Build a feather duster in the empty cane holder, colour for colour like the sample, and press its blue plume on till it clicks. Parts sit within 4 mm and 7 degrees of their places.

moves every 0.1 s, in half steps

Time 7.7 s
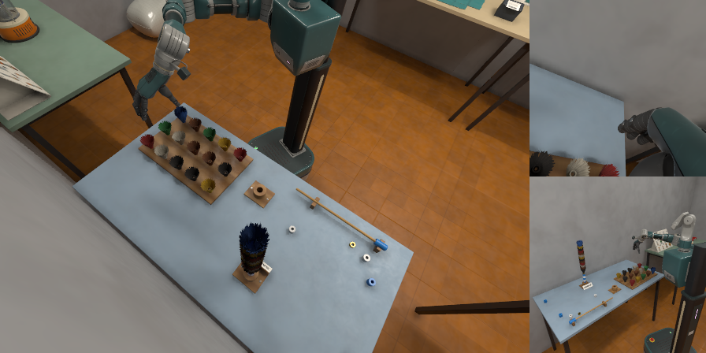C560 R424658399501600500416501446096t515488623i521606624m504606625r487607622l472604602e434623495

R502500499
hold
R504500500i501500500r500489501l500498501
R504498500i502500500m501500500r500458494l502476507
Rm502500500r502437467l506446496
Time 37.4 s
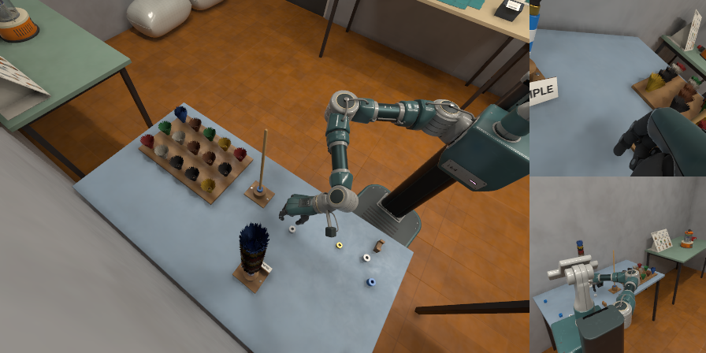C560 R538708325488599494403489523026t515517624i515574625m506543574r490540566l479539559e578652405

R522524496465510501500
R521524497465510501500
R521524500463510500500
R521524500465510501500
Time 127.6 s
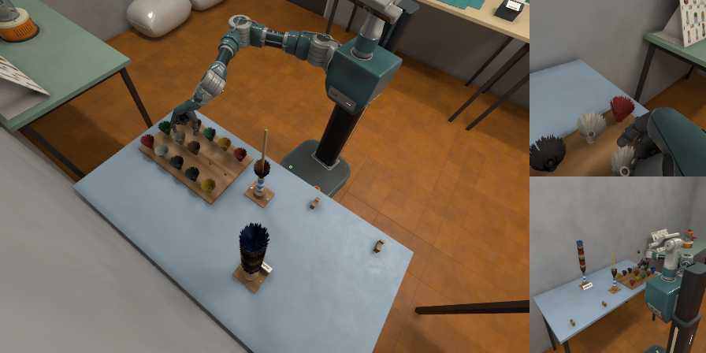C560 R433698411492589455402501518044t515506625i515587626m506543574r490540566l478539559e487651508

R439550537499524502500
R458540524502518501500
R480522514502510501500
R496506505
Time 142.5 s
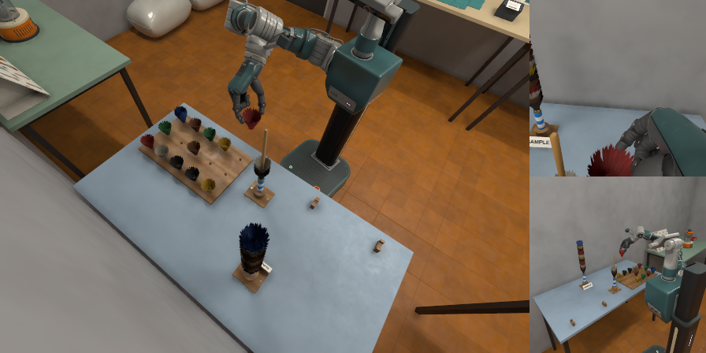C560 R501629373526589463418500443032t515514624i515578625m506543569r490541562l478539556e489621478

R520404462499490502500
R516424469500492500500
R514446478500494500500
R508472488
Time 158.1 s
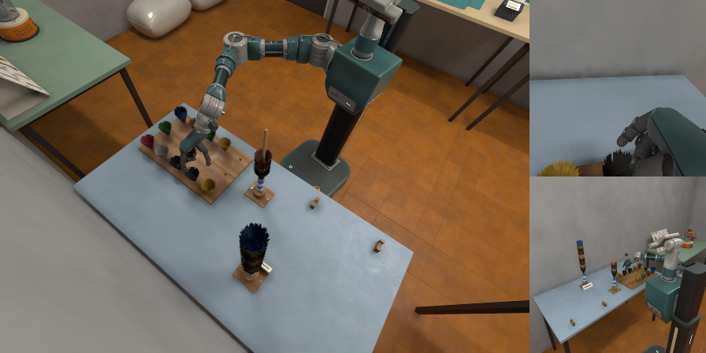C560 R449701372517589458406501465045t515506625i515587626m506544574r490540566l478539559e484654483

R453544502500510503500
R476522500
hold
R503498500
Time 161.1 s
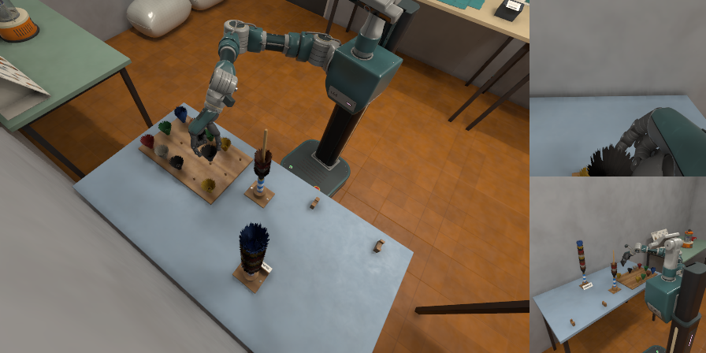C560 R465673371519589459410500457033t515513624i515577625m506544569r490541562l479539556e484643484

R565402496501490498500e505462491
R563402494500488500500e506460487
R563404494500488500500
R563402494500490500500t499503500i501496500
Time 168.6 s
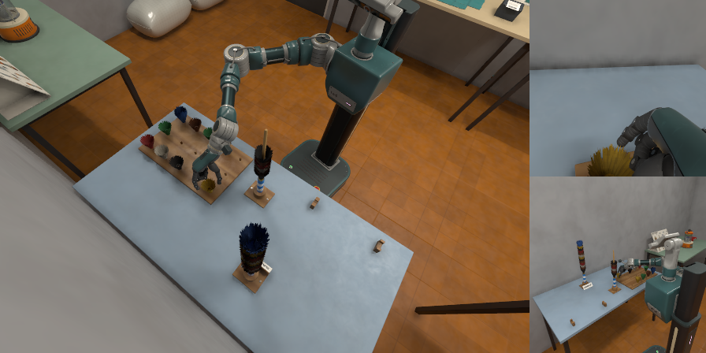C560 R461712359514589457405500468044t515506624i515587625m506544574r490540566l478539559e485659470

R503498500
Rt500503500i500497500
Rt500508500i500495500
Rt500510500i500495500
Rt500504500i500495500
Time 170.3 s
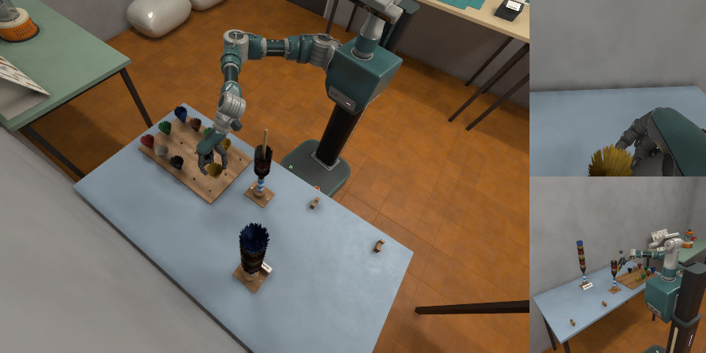C560 R470686361517589458408500461032t515514625i515579626m506544570r490541562l478539557e484647474

R549392508502488501500
R550390509502488501500
R550392509500488500500
R550392509501488498500
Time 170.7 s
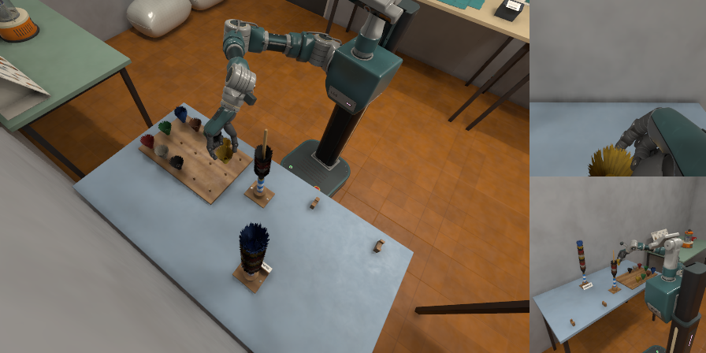C560 R481661363521589460412499453032t515514625i515579626m506544570r490541562l478539557e485637475

R550392507501488498500
R550392507500488500500
R553394506500488500500e516446490
R553394506500490500500
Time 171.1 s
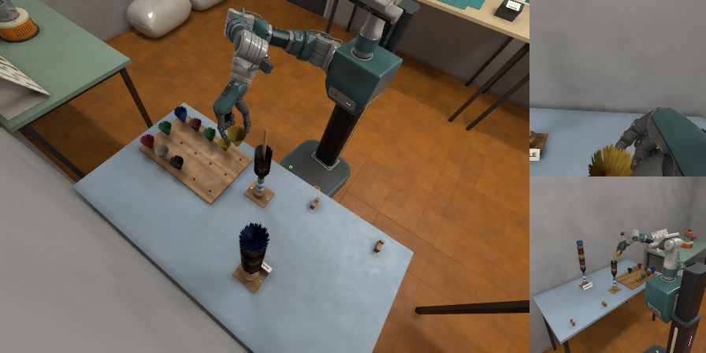C560 R492638364524589462416500446032t515514625i515579626m506544570r490541562l478539557e488627474

R553394506500490500500
R551396505500488500500
R549402505500488500500
R541422504500492500500
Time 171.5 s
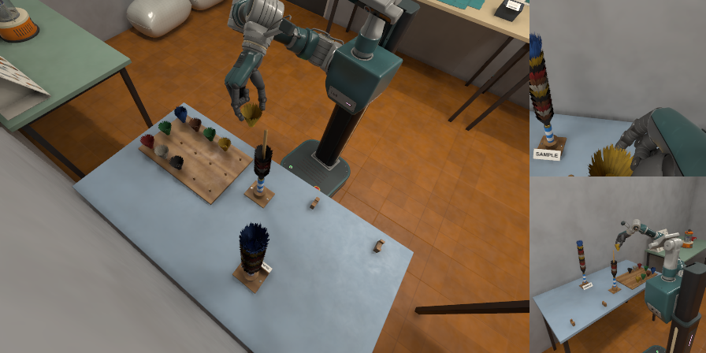C560 R500619365527589464420500440032t515514625i515579626m506544570r490541562l478539557e492616470

R531446501502494501500
R518470500
hold
hold
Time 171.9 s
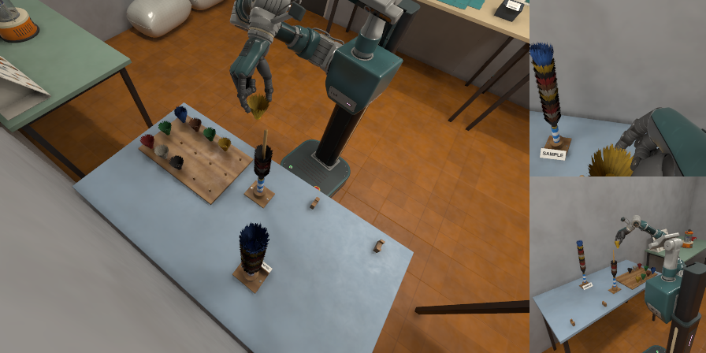C560 R504612366528589465422500438032t515514625i515579626m506544570r490541562l478539557e495612468

hold
R520504480
R534506464
R538506459500500500500
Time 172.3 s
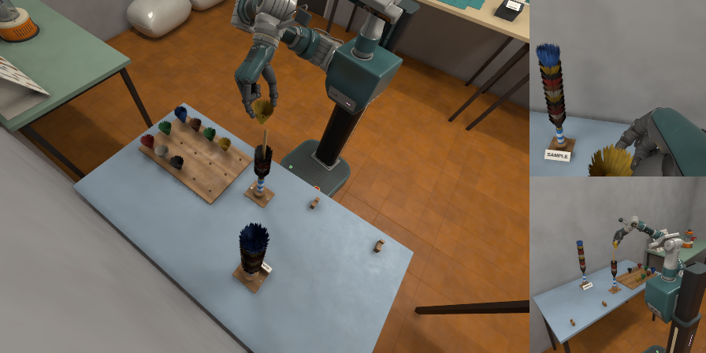C560 R507612362528589465422500438032t515514625i515579626m506544570r490541562l478539557e496611464

R528504471
R513506485
R505508494
R501508498
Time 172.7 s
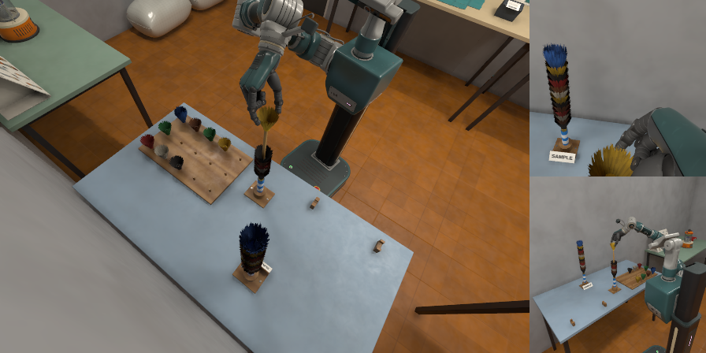C560 R511614358528589465422500438032t515514625i515579626m506544570r490541562l478539557e497611461

R501508498
R501508498
R503512500
R504530501
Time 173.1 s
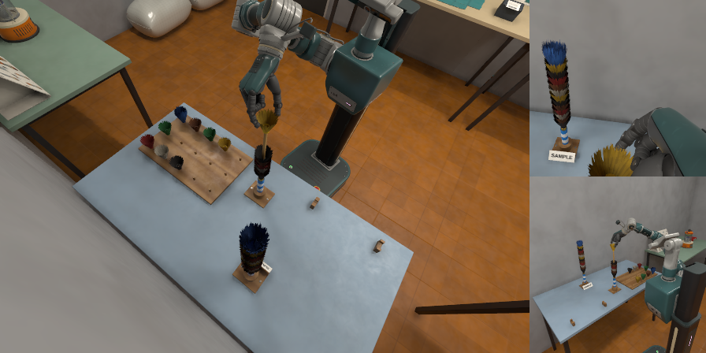C560 R510616358528589465422500438032t515514625i515579626m506544570r490541562l478539557e497612461

R503552500
R503576500
R503594500
R503600500
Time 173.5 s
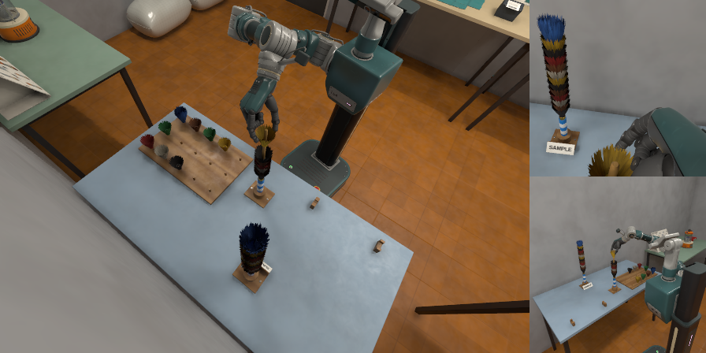C560 R510634358528589465422500438032t515514625i515579626m506544570r490541562l478539557e492619464

R503594500e481540515
R506572500
R504548501t500503500i501497500m500500499l501500499
R503524500t500501500i500499500m500500499l500500499
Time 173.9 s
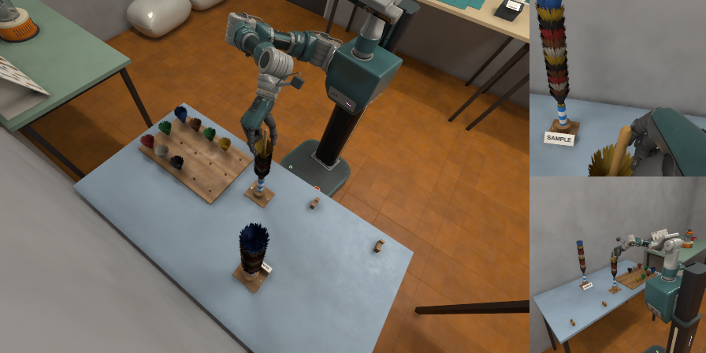C560 R511647358528589465422500438032t515514625i515579626m506544570r490541562l478539556e489626466

R503508500t500499500i500501500m500500501l500500501
Rt500499500i500501500m500500501l500500501
Rt500498500i500502500
Rt500497500i500503500
Rt500494500i500505500r500500501
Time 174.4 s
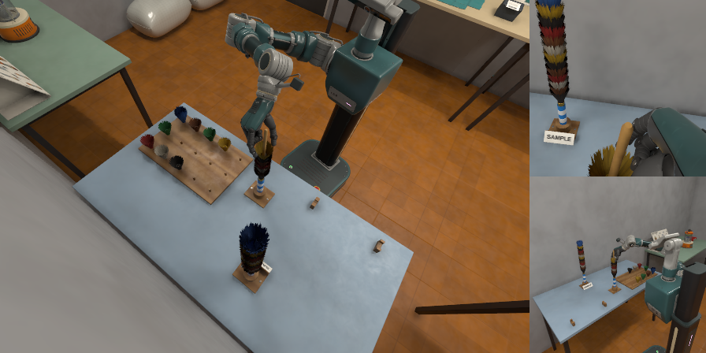C560 R511648358528589465422500438036t514512625i515582626m506544570r490541562l478539557e489626466

Rm500500502r500500502l501500501
Rm500500503l501500502
Rm500500503r500500502
hold
Rm500500501l500500501
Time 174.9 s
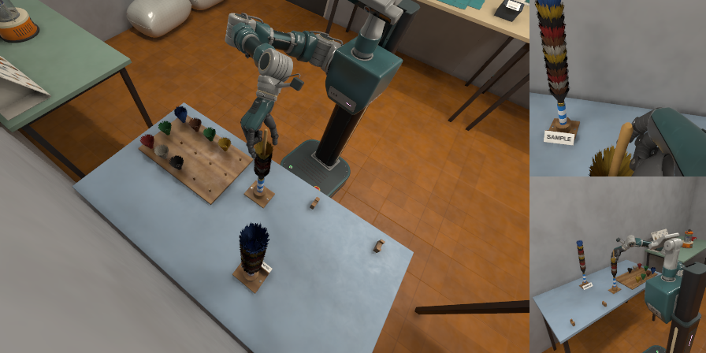C560 R510648358528589465422500438043t515507625i515586626m506544574r490541565l479539559e489626466

Rr500499501
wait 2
R490492515t500499500i500501500
R475488531500502500500
R449498546500510500500i500501500
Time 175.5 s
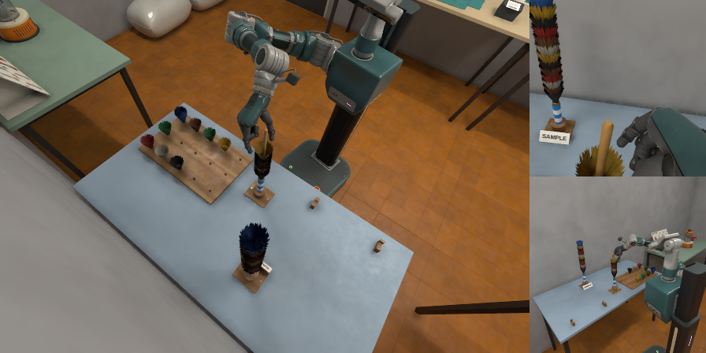C560 R507647362528589464421500439044t515506625i515587626m506544574r490540566l478539559e488627469

R431516548500518500500
R418534545500524500500
R415540542500524500500
R413546541500526500500
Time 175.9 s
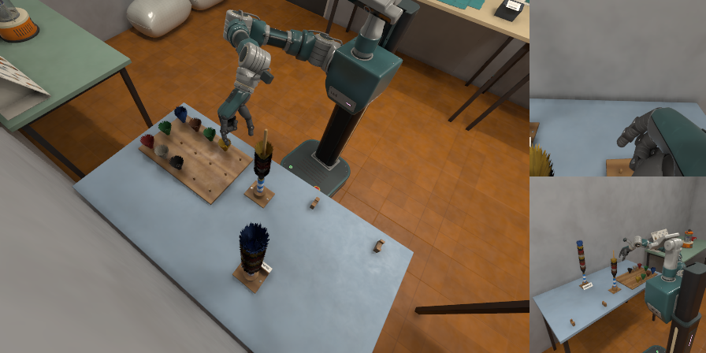C560 R489654372522589460412500453044t515506625i515587626m506544574r490540566l478539559e486632481

R413546538499526502500
R415548537499526502500e495522539
R416550535502524501500
R414552534500524500500
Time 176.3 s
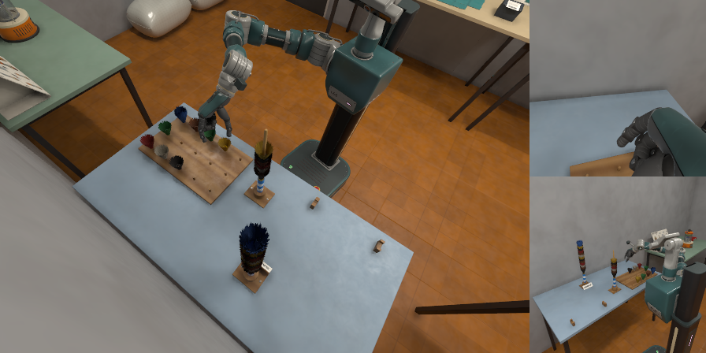C560 R470664379514589457405500470044t515506625i515587626m506544574r490540566l478539559e485636489

R414554531500526500500
R414554531500526500500
R415554530500526500500
R417556528500526500500
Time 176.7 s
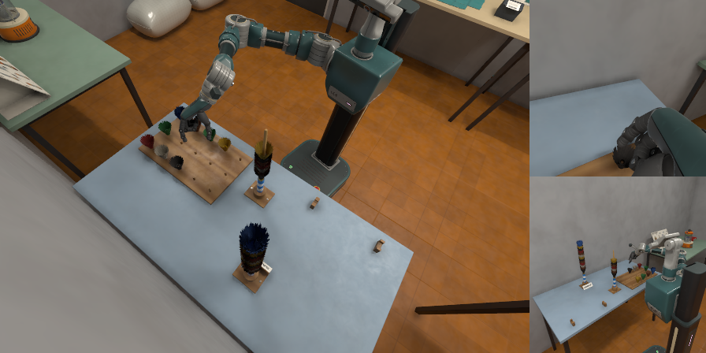C560 R451676386506589455401501488044t515506625i515587626m506544574r490540566l478539559e484642493

R418558527500526503500
R417558525500526503500
R417560525500526500500
R418560524500526500500
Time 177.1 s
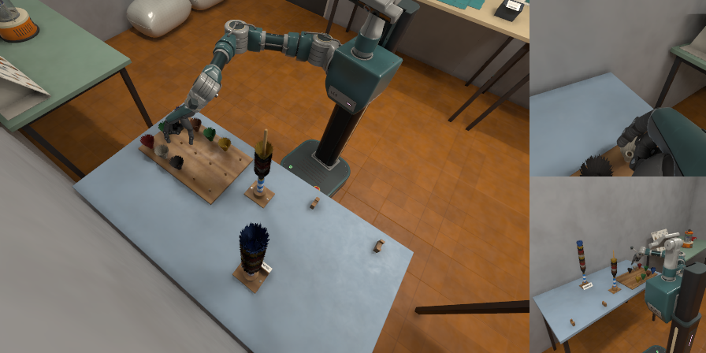C560 R435687391499589455400501504044t515506625i515587626m506544574r490540566l478539559e484647492

R419560522499526502500
R420560518499524502500e497520470
R426558518500524500500
R440548514502520501500
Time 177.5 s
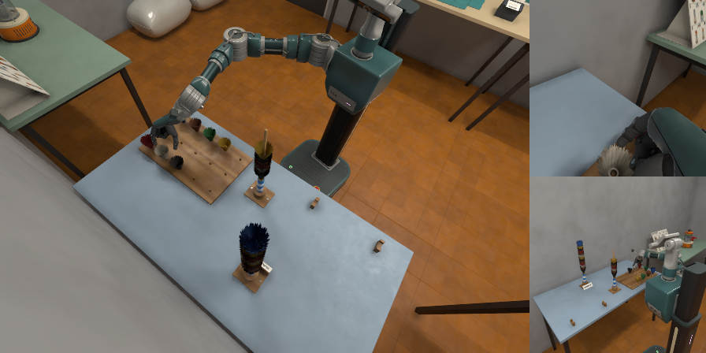C560 R417700395491589455402501522044t515506625i515587626m506544574r490540566l478539559e484652486

R457536510500514503500
R476518506499508502500
hold
hold
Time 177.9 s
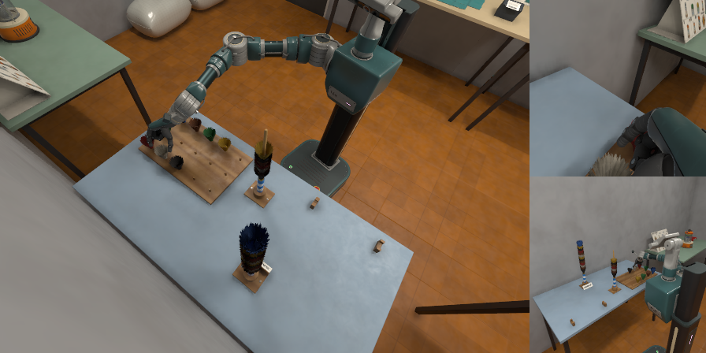C560 R411706397488589456404501528044t515506625i515587626m506544574r490540566l478539559e484654483

hold
hold
hold
R503496500
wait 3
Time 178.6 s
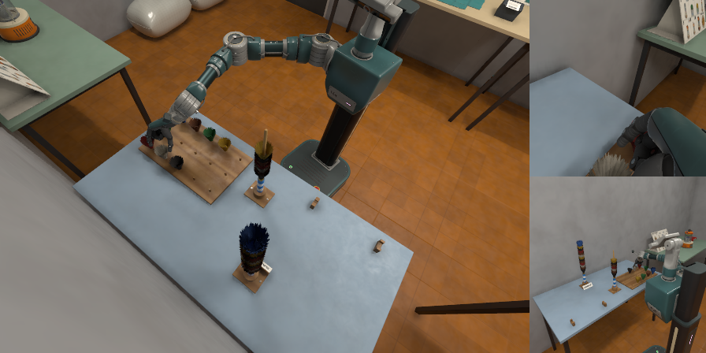C560 R411705397487589456404500528044t515506625i515587626m506544574r490540566l478539559e484654483

R502510501
R500522503502500501500
R500530503
R503526500
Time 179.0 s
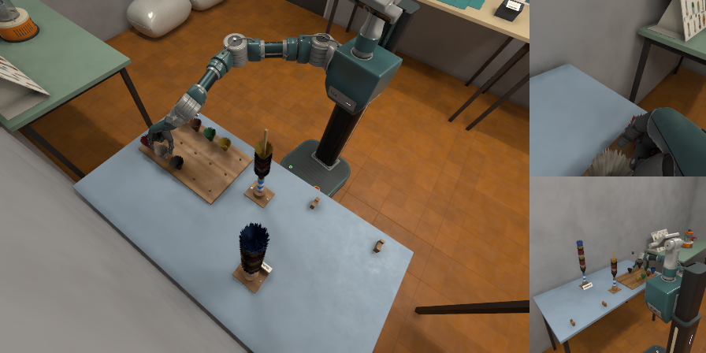C560 R410710397487589457404500528044t515506625i515587626m506544574r490540566l478539559e484655482

R503516500
R503504500
hold
Rt500501500i500498500
Rt500507500i500493500
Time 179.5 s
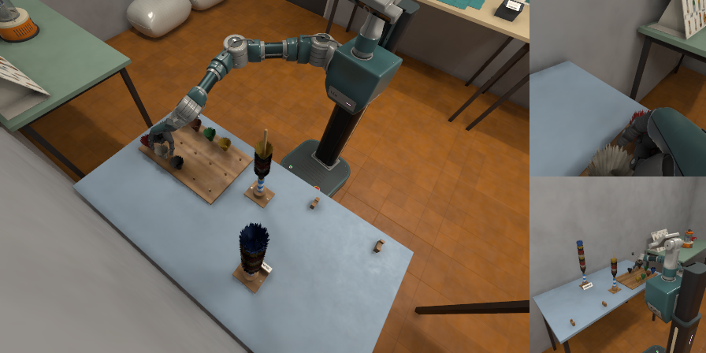C560 R410711397487589457404500528044t515506625i515586626m506544574r490540566l478539559e484656482

Rt500510500i500490500
Rt500501500i500499500
Rt501503500i501497500m500500498r500500498l501500498
Rm500500497
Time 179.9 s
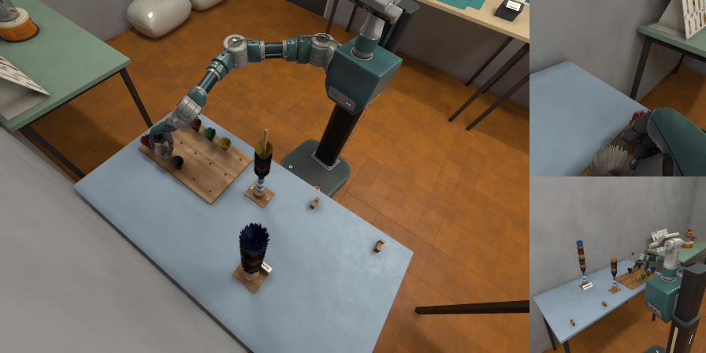C560 R410712397487589457404500528034t515512625i515580626m506544573r490540565l479539558e484656482

R503494500m500500497r500500497l500500497
R503476500t500503499i500496499m500500498r500501498
R506452500500498500500m500500498r500501498
R522426496500492500500t500504500
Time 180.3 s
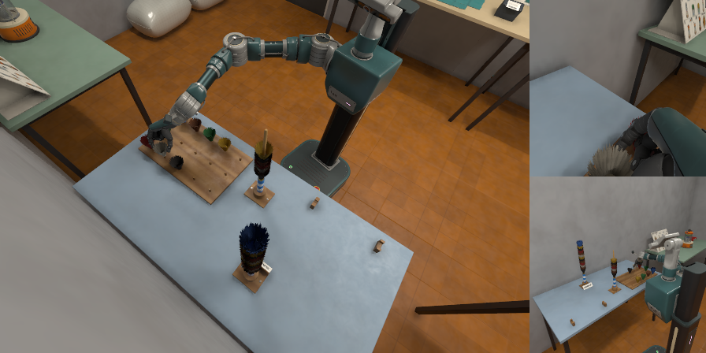C560 R411705397488589456404500527033t515513624i515578625m506544570r490541562l478539556e484655483

R542412489500484500500i500497500
R561408482500478500500
R569412478500476500500l501501500
R578414475500476500500
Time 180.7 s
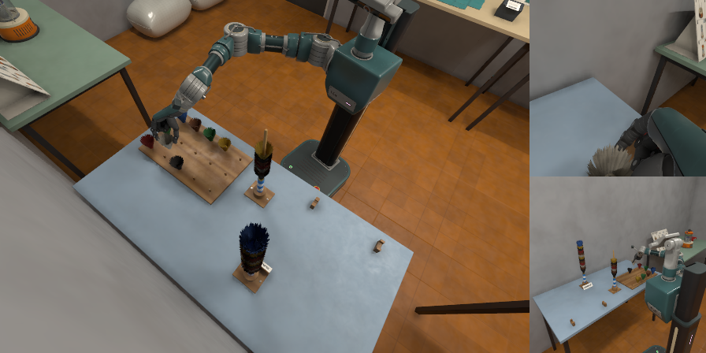C560 R424687393494589455401500512033t515514625i515579625m506544569r490541562l479540556e484648488

R581418475500476500500
R582420473500476500500
R581422475500476500500
R582422473501476498500e504466498
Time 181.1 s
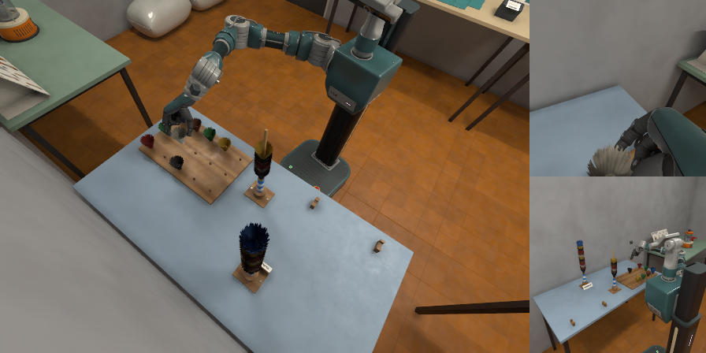C560 R440670387502589454400499495033t515514625i515579625m506544569r490541562l479540556e484642491

R582422473501476498500e505462494
R585422473500478500500
R585422473500478500500
R585424473500476500500
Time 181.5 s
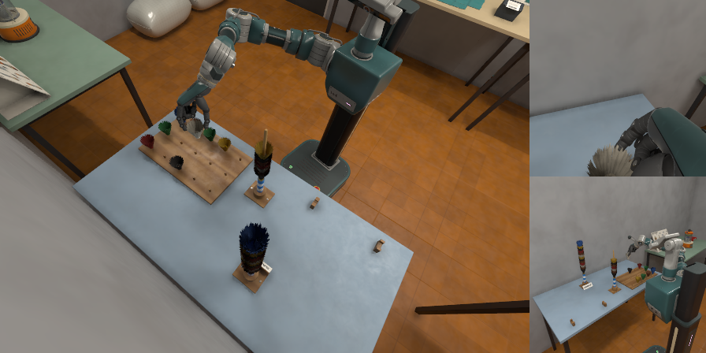C560 R458654381509589456402500479033t515514625i515579625m506544569r490541562l479540556e485634489

R583424472500476500500
R585424470500476500500
R585424470500476500500
R585424473501476498500
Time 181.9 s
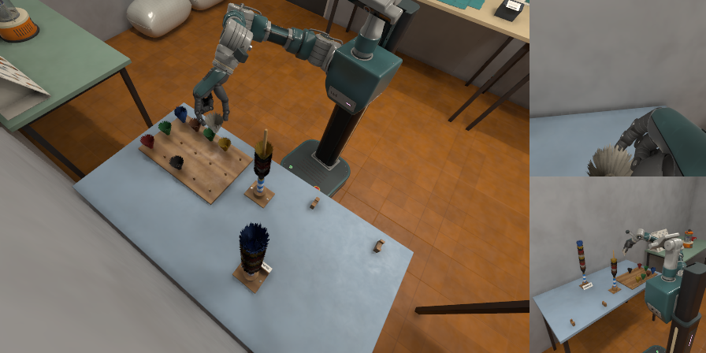C560 R475638375517589458407499462033t515514625i515579625m506544569r490541562l479540556e487627483

R585424473501476498500
R585424473500476500500
R583426472500478500500
R582426473500478500500
